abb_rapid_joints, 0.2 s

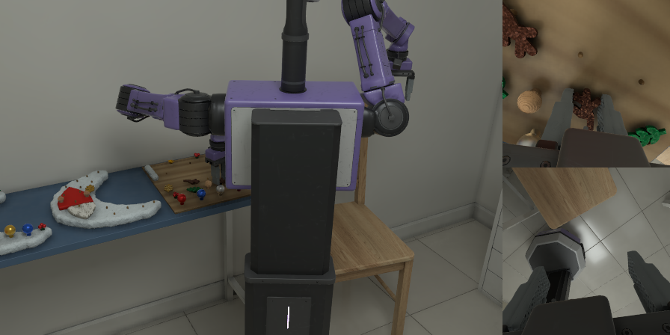R joints 160 -17 -29 108 47 -76 -14, 451 -349 344, 0 0 -100, 0 -100 0, 94. L joints 82 52 69 106 -81 -77 125, 454 220 25, 0 0 -100, 72 -70 0, 31. Torso joints 762. Base. Camera -1256 80 927, 89 2 -45, 2 -100 1
T_ROB_R: MoveAbsJ [160.5,-16.5,-28.5,107.9,47.3,-75.6,-14.3], vmax, fine, tool0;
T_ROB_R: g_MoveTo 94.0;
T_ROB_L: MoveAbsJ [82.4,52.3,68.6,105.8,-81.4,-76.6,124.7], vmax, fine, tool0;
T_ROB_L: g_MoveTo 30.9;
Set_torso [761.7];
Set_base [0.0,0.0,0.0];

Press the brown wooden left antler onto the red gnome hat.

T_ROB_R: MoveAbsJ [160.5,-16.5,-28.5,108.0,47.3,-75.6,-14.4], vmax, fine, tool0;
T_ROB_L: MoveAbsJ [84.7,53.7,68.7,107.9,-79.3,-78.7,125.3], vmax, fine, tool0;
T_ROB_L: g_MoveTo 21.1;
